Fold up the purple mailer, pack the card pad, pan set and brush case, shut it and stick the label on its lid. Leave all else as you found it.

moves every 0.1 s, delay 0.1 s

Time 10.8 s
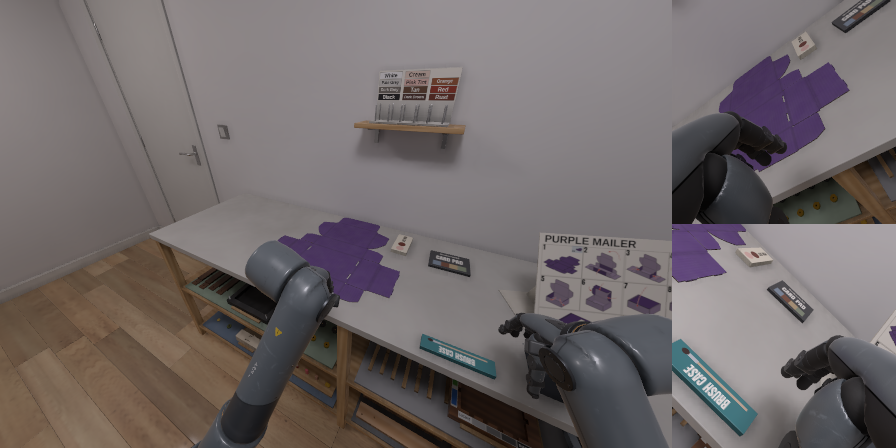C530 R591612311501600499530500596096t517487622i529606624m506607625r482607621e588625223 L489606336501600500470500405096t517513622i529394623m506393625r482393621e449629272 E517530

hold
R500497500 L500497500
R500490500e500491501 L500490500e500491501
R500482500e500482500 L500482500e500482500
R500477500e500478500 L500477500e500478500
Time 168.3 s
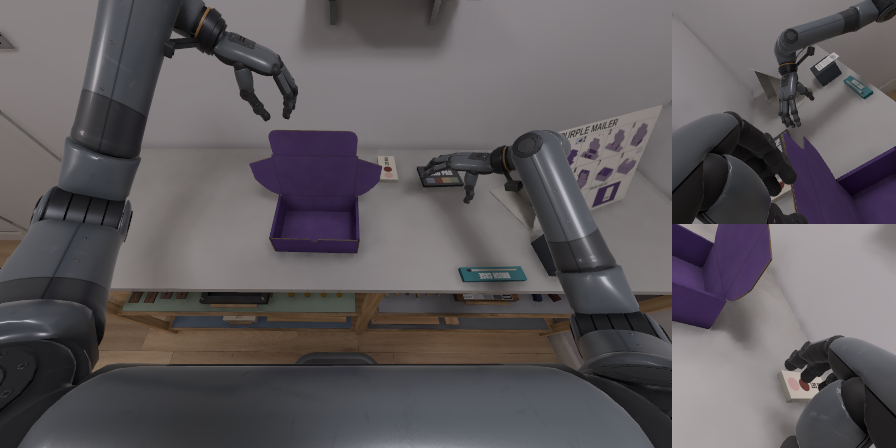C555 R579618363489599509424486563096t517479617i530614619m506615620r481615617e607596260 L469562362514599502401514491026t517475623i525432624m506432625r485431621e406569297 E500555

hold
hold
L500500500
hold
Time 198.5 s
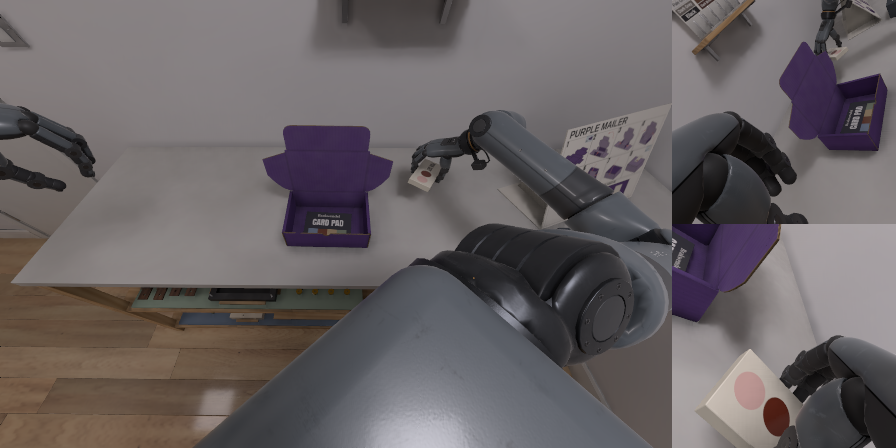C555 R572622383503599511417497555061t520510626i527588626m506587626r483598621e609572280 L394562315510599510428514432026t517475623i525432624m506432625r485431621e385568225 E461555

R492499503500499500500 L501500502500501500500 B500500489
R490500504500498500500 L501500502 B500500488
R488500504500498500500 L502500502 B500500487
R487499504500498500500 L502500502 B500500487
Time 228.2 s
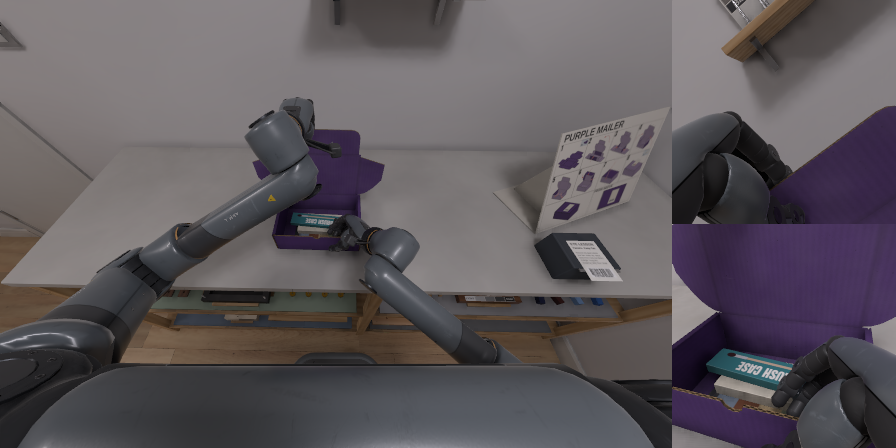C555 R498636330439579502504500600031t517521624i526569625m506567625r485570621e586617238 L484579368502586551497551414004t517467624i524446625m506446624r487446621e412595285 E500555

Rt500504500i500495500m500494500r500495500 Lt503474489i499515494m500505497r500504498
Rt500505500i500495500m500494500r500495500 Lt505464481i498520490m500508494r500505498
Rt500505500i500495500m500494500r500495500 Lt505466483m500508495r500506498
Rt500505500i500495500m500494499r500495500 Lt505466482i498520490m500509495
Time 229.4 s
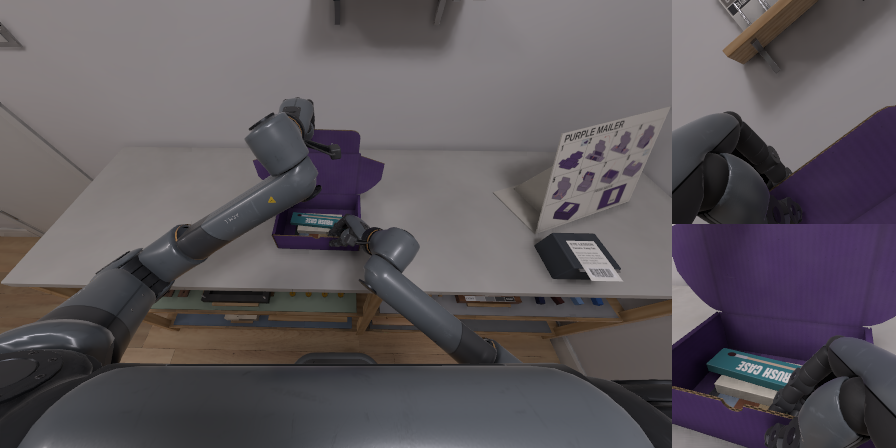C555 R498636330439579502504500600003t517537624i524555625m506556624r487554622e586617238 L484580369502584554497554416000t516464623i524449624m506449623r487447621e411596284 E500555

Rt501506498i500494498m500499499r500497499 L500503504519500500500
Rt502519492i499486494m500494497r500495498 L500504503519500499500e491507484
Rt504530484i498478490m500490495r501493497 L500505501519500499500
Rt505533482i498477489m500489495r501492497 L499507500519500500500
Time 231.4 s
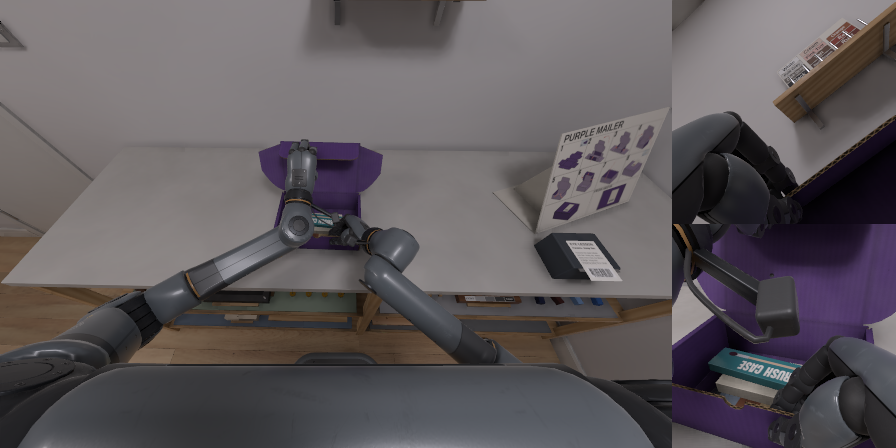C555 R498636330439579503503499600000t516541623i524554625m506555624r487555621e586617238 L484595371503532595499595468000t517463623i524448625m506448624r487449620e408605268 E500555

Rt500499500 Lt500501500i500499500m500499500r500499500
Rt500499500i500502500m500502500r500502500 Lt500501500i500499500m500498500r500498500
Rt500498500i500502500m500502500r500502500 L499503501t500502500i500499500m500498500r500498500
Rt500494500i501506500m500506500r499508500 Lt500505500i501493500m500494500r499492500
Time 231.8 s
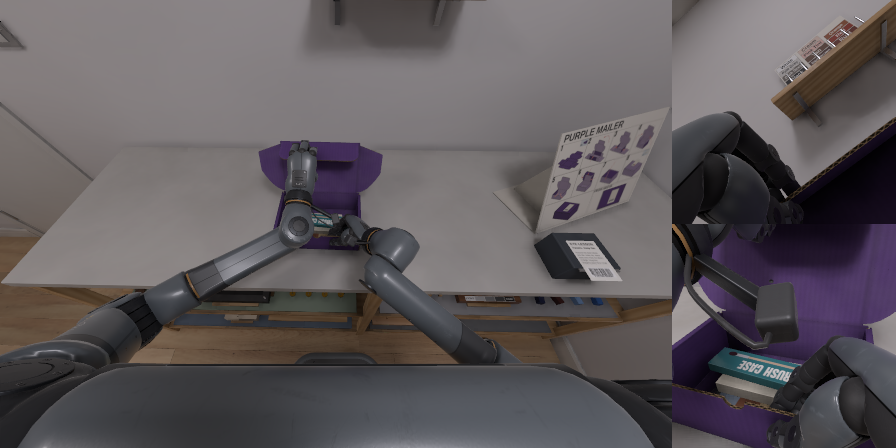C555 R498636330439579502504500600001t516539623i524557625m506557624r487557622e586617238 L484596371503533594499594467003t517465623i524445625m506445624r487447620e408605268 E500555

Rt500488500i501513499m500511500r499512499 Lt500511500i501488499m500486500r499488500
Rt500485500i502518498m500515500r499510499 Lt500513501i502481499m500485500r499484500
Ri501512499m500510500r499508499 Lt500509500i502482497m500483499r499490500
Ri500504500m500504500r499506500 Lt500504500i501487497m500488499r499492500
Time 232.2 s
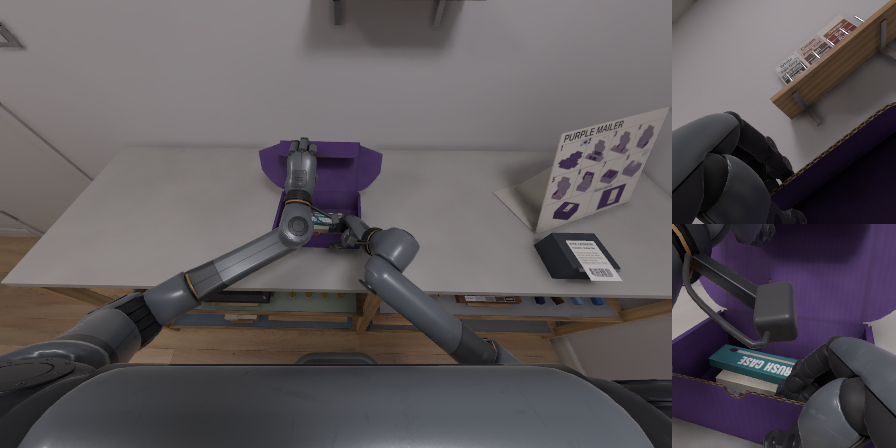C555 R498636330439579502504500600022t516529623i525568624m506567624r486567621e586617238 L484597371503534594499594466024t517474623i525433625m506433624r486435621e407605268 E500555

Ri500498501r500503500 L500502501i500498499
Li500505502m500502501r500499500
Li499507502m500506501
L499499500t501489499i500503501m500501501r500499500
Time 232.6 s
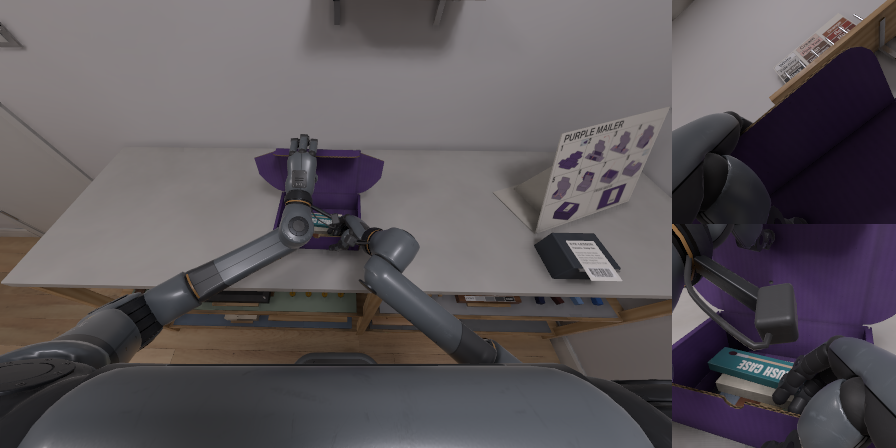C555 R498636330439579502504500600033t516523623i526572625m506572624r485572621e586617238 L484597371503534594499594466039t517478623i526424623m506422624r485427621e408605268 E500555

L499492497499501500500t502477494i500507498m500502499e495496500
R501498500 L499484493498501500500t503471491i499510497m500503498e493496499
R508489500 L499481489496500500500t502484495i499509498m500506499r500502500
R515478501 L499484488494500500500t499519505i500496502m500502501
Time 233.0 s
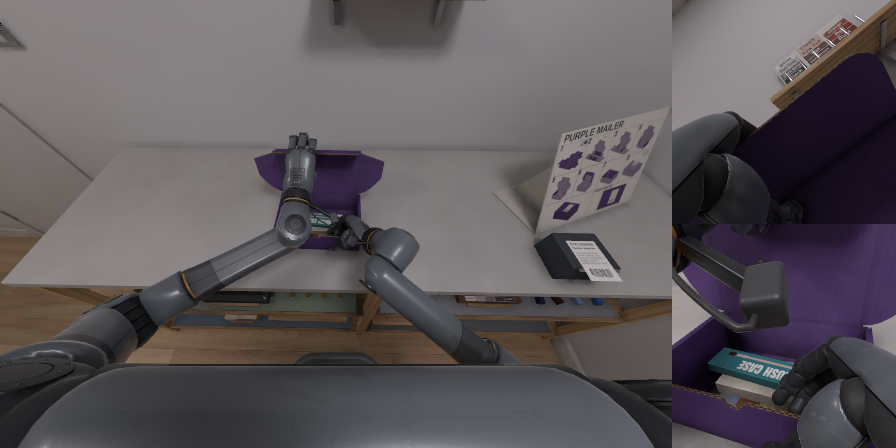C555 R498636330439579502504500600033t516523623i526572625m506571624r485572621e586617238 L483594370504536593498593464013t518459619i525432623m506426623r485426621e406604267 E500555

R512473506498501501500 L500486487493500500500t498527507
R506471512497502503500 L500488486492500500500t498525505
R508468522498505502500 L499488485492500500500t499509501
R515464529501508499500 L499486482494500501500t500501500
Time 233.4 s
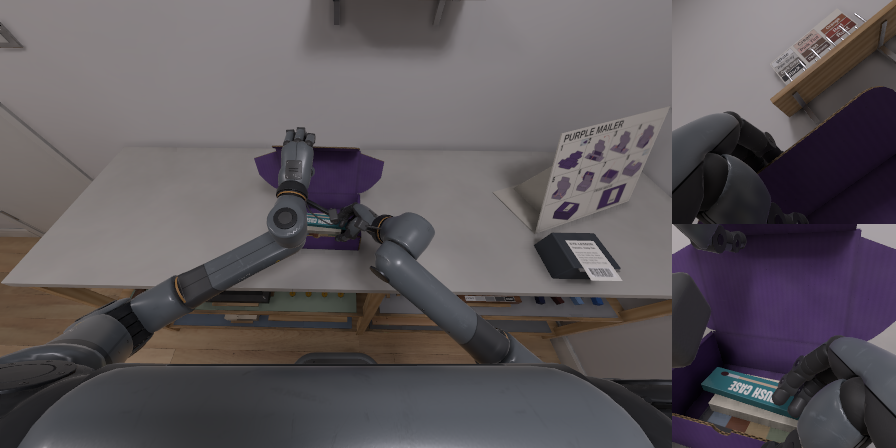C555 R503625333437578502505502600033t516523623i526572625m506571624r485572621e588615242 L483588364504546589498589454032t517477624i526429625m506429624r485428621e404605265 E500555

R525462531503510497500 L500482478496500501500t500498500e496498497
R533462531505511495500 L497479477495499499500e496498497
R538463530505511494500 L482481485487496495500e496498498
R538464530504511495500 L466485496479494492500e495497501
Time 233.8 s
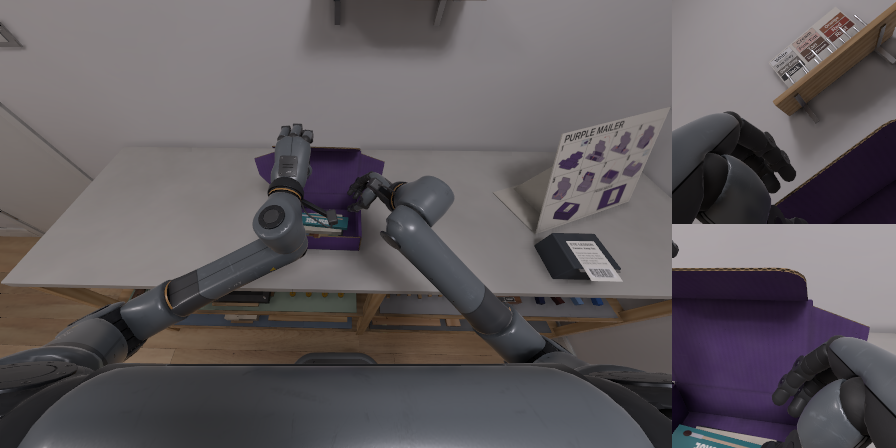C555 R513609346441579513519498598033t516523623i526572625m506571624r485572621e589613253 L482581355504553585498585447033t517478624i526428625m506428624r485428621e403605263 E500555

R535468528502510496500 L456492509476494489500e494495502
R530473527500507498500 L453498520476494486500e494494503
R526478527498505500500 L456503524479496484500e494494501
R522486527496504501500 L460505524483498483500
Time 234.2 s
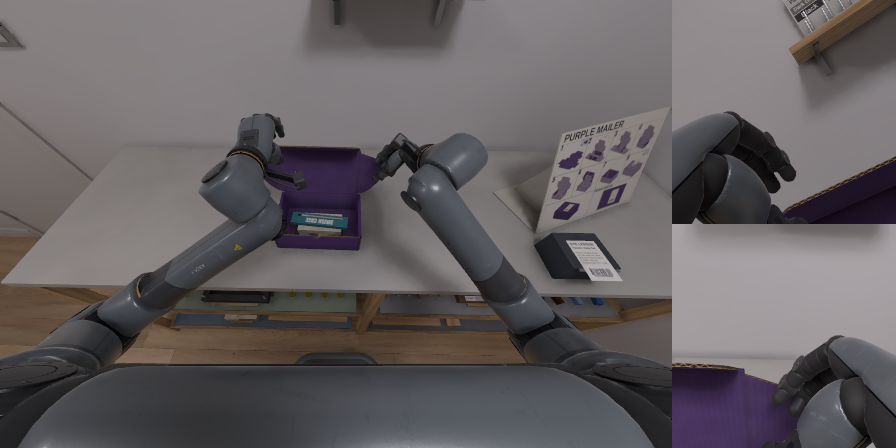C555 R530593360448582523533494594033t516523623i526572625m506571624r485572621e591607266 L463578358511579560518558420033t517478624i526428625m506428624r485428621e400602263 E500555

R509501523496503501500 L460509526484500482500
R496514517497501501500 L460514527483501481500
R493513510 L465519523481502479500
L474522518480502478500
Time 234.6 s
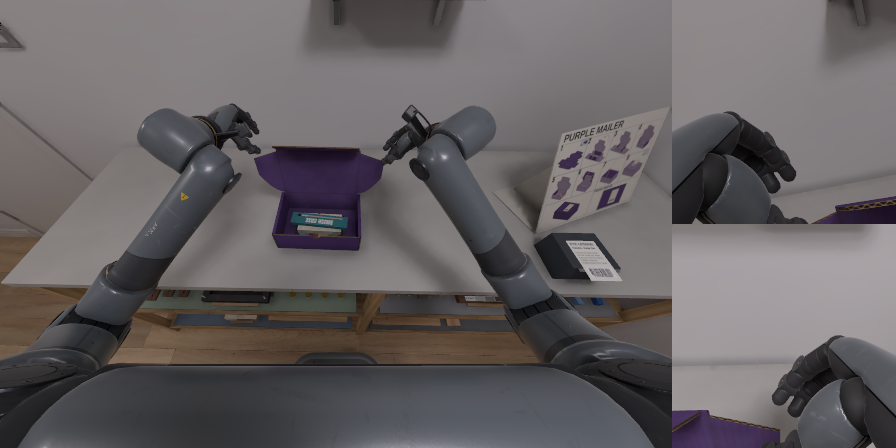C555 R533595369447582520536500593033t516523623i526572625m506571624r485572621e589605271 L447584369535586537529528408033t517478624i526428625m506428624r485428621e398600263 E500555

L490526511483502483500
L503528506488501489500
R501500499 L506519503494500495500
hold
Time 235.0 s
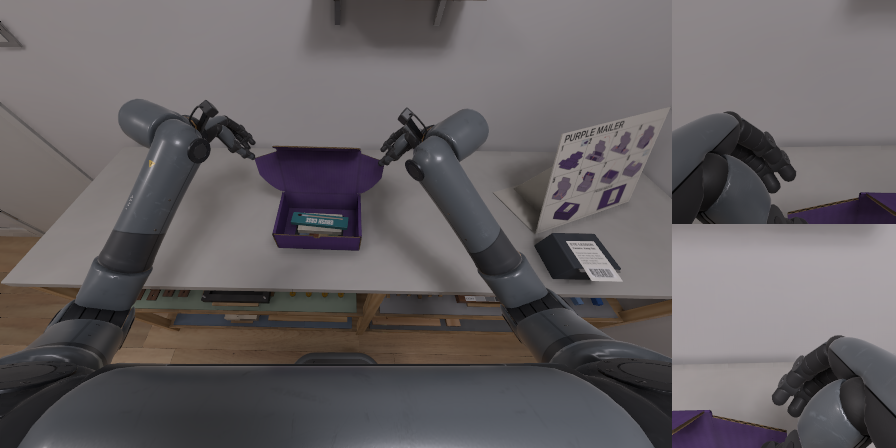C555 R532595370447582521536500593033t516523623i526572625m506571624r485572621e589605271 L444595372555582517529500404033t517478624i526428625m506428624r485428621e401601265 E500555

hold
R499500499 L499499500
R498502500t500502501i500497500m500498501r500498500 L500501500500501500500t500497500i500504500m500502500r500502500
R494509502500498500500t500504501i499495500m500496501r500495500 L507509501500503500500t500495500i499506500m500505500r500504500
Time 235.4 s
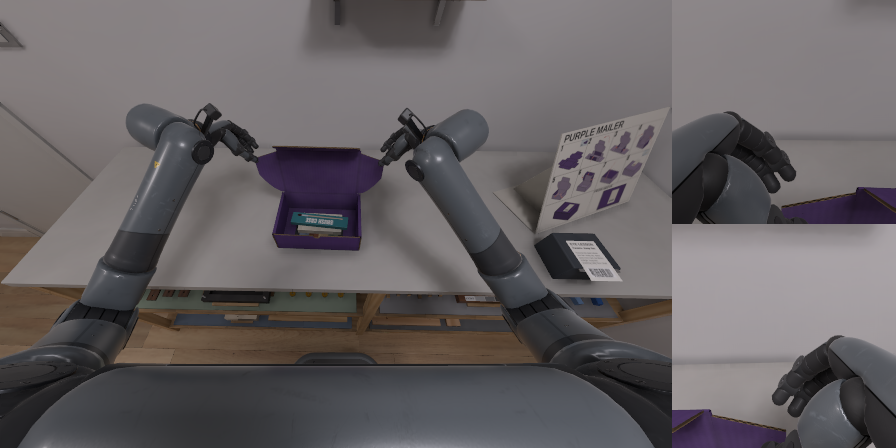C555 R532595369447582521536500593033t516523623i526572625m506571624r485572621e589605271 L444595373555582517530500404033t517478624i526428625m506428624r485428621e401601265 E500555

R489516504500497501500t500505500i499495500m500495500 L513518503500504500500t500495500r500504500
R488518505500497501500t500506500i499494500m500494500r500495500e498502499 L514520503t500495500i499506500m500505500r500504500
R490516504t500505500i499494500m500494500r500495500 L511516503500501500500t500496500i499506500m500505500r500504500
R494509502t500504500i499494500m500495500r500495500 L506509501t500496500i499506500m500505500r500504500
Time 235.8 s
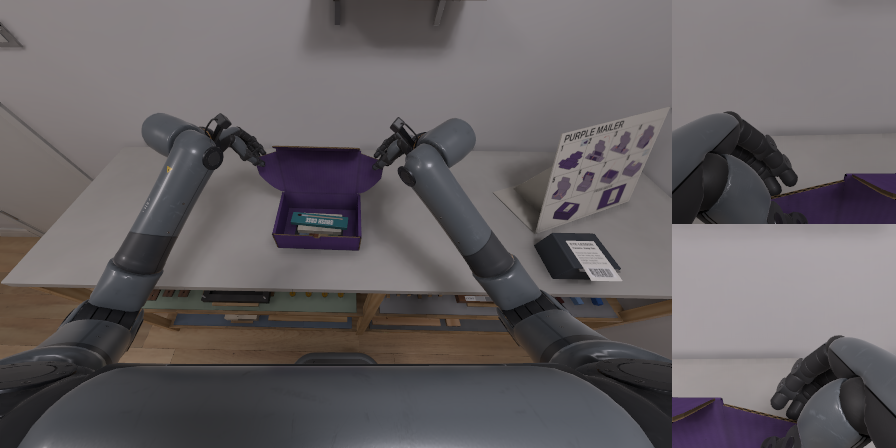C555 R528602371446582518532500595021t516528624i525565625m506566625r486566621e588606270 L449602373556582514525500403021t517472624i525435625m506434624r486433621e403603265 E500555

R498503500t500505500i499494500m500494500r500495500 Lt500496500i499506500m500505500r500504500
Rt500505500i499494500m500494500r500495500 Lt500495500i499506500m500505500r500504500
Rt500505500i499494500m500494500r500495500 Lt500495500i499506500m500505500r500504500
Rt500505500i499494500m500494500r500495500 Lt500495500i499507499m500505500r500504500
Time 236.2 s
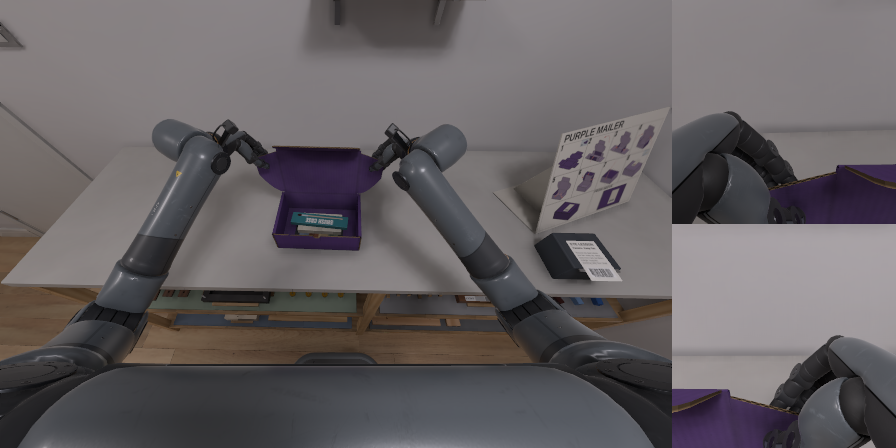C555 R527603371446582519532500595008t516533624i524558625m506559625r486560621e587607270 L450603374556582514525500403009t517467624i524443625m506440625r486437621e403603265 E500555

Rt500506500i499494500m500494500r500498500 Lt500495500m500505500r500504500
Rt501504499i500497499m500499499 Lt500497500m500505500r500502500
R500500499500501500500t501511496i500495497m500498498r500498499 L500500499500499500500t500500499m500505500r500499500
R498500493500507499500t502517493i499492495m500497497r500497499 L502500493500493500500t500492498i500503499m500501499r500501500
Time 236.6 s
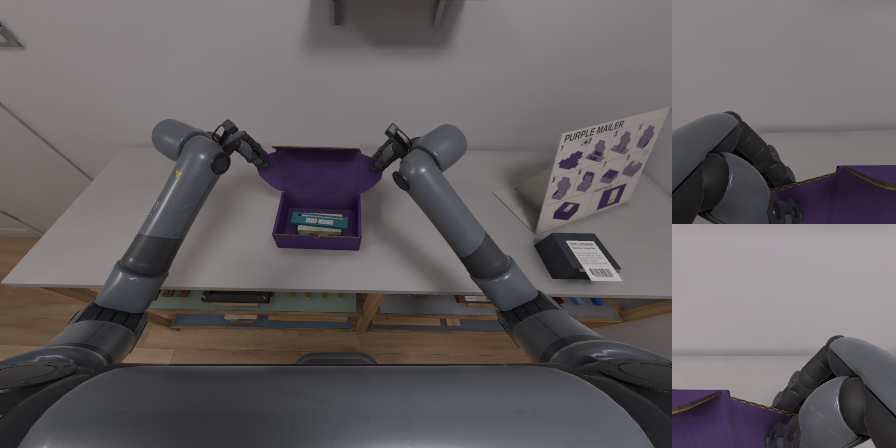C555 R527603371446582519532500595001t516536624i524552625m506555625r486559621e587607270 L450603374556582514525500403001t517465624i524448625m506445625r486440621e403604265 E500555

R496499487500514499500t502518493m500495497r500496499 L504500487500487500500t501485495i499507497m500502498
R495498484500516500500t503518493i499491496m500493497 L505499483500484500500t502480493i499510496m500503497r500502499
R493498485500516501500t503517494r500496498 L506499483500484500500t503483494m500506497r500503499
R490499486500515501500t503516494r500495498 L509499485500486500500i499511496m500507497r500504499
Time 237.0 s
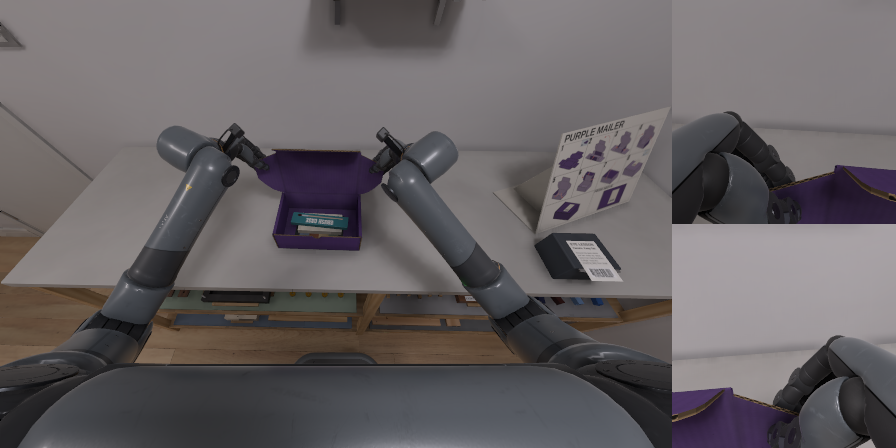C555 R526603366451582529550499587000t516539623i524552624m506555624r486559621e583611267 L451603369552582525543500410000t516461623i524448624m506444625r486439621e406608260 E500555

R488499487500513501500 L511500486500487500500r500503499
R486500487500511501500r500498499 L513500486501489499500i499512495r500503499
R484500488501510501500 L515501487501490499500i499514494e508506495
R484501488502509500500m500496498 L516501487502491499500e508506496
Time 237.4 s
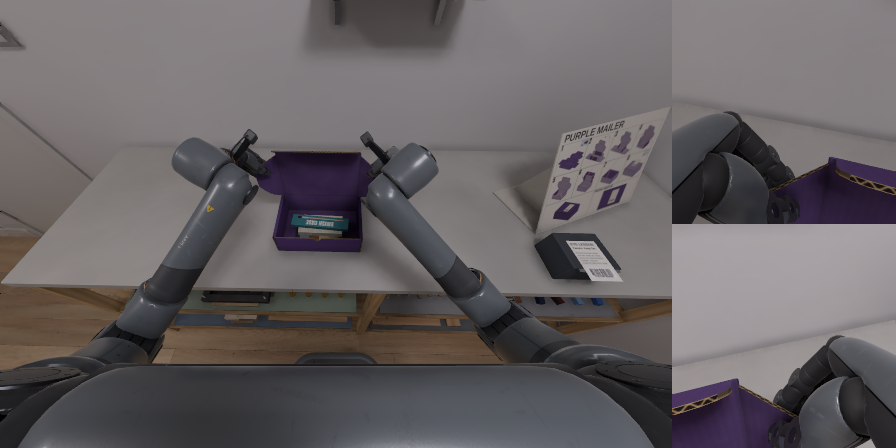C555 R523603362456582537565500576000t516539623i524554625m506553624r487554620e578613266 L453603364546582534558500419000t516460623i524446626m506446624r486442620e410611257 E500555

R484502489502508500500 L516503488502492499500i499514494m500503498
R484504489503506501500m500499500 L516505488503494499500
R483505489504503501500e496503495 L516506488505497500500
R482507489505502500500 L517508488505498499500t500485494m500500501
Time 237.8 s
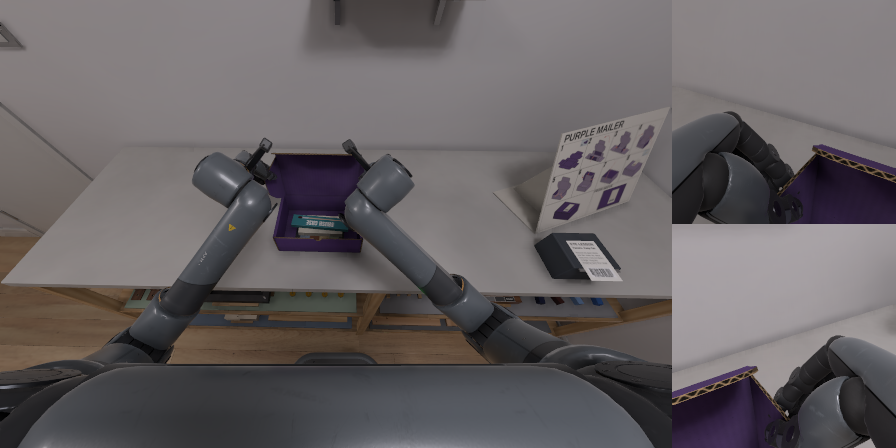C555 R519603357462580547575497566000t519539623i524558626m506551623r487555620e573615266 L457603359541580543569503428000t519461623i524442626m506448623r487443620e413614255 E500555

R482508490505501500500t499516494m500497499 L517508490505499499500
R485507494503498501500 L514507494t499484493m500502499
L512506499
hold
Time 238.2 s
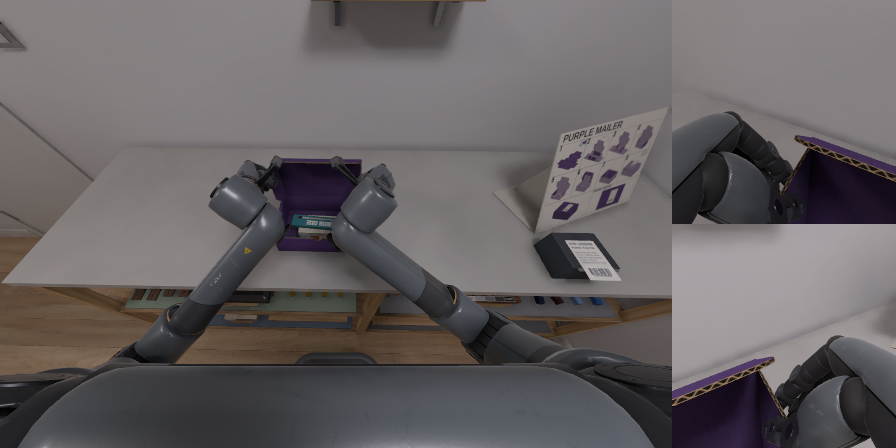C555 R516605354466576555579491561001t521541623i525564627m506553625r487555620e573616264 L460604355538577552574509433000t521459623i525437627m506447624r487443620e415616250 E500555

hold
R490509495502494501500t497513495i498480493r500501501 L511509494502504499500t498488495i498521493
R490513488505492500500t497510496i498481494m500497498 L511513486505505499500t497491496i498519494m500502499
R491515484506490500500t497507497i498482495 L511515482506506499500t497493498i498518495m500501500r500499500
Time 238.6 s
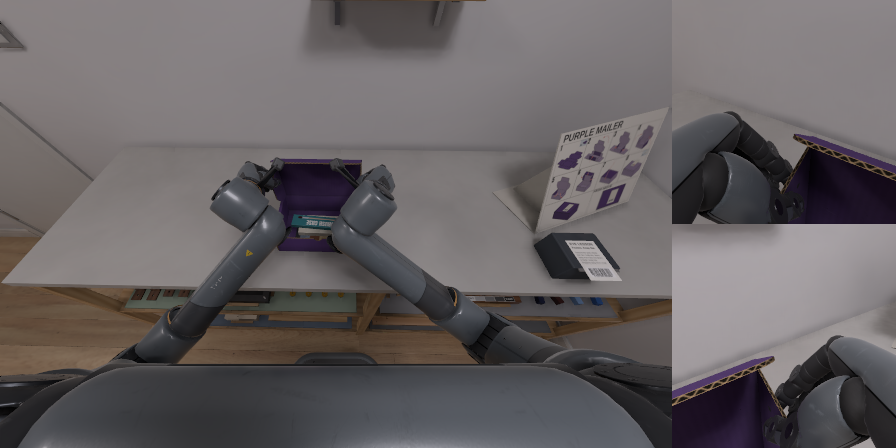C555 R516605352466575556579490561001t521541623i525564627m506553625r487555620e574616262 L460605354537575554574510434000t521458622i525437627m506447624r487443620e414616247 E500555

R492516485507490500500t497506498i499483496m500498499 L510516484507507500500t496495498i498518495
R493518487507490500500t497506498e525496478 L508518486507508500500t496495498
R495520488507490499500t496505498i499483495 L507520487508510500500t496496498i498519495r500499501e485491466
R496522489508490498500 L505522489508510501500m500499500e485489467
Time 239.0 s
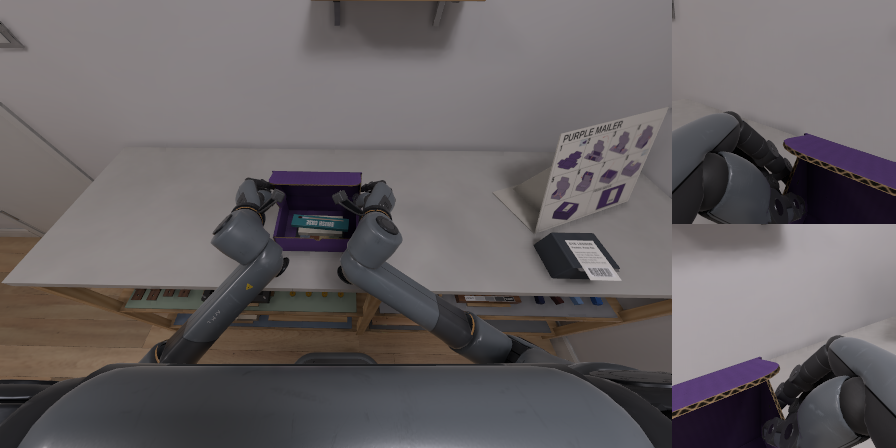C555 R516609346463568563574481565004t521539623i525566628m506552624r487556621e583616252 L460609347539569562572519433003t521461623i525434628m506447624r486442620e411616233 E500555

R497523491508490498500t497506498m500500499 L504523490508510502500t497495498i498519495
R498523492508490498500 L504523492508511502500
R499523493508490497500t498507498i499484496m500501500 L503523493508511502500i498518495r500501500
R499522493508490497500 L501522493509510503500t498493498
